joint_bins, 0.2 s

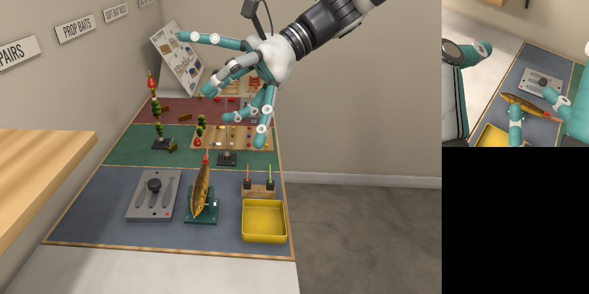R joints 4 3 129 91 41 17, 598 127 324, 61 62 -50, 21 -73 -65, 84, tips 0 -56 147, 112 -37 129, 27 38 147, -28 38 147, -113 -37 129. Torso joints 735. Base. Camera 368 517 529, 41 -72 -56, -88 -48 -3

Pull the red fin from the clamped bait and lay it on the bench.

130 138 123 132 125 143 104 128 133 128 128 128 128 125 123 128 131 123 128 128 128 128 128 128 128 128
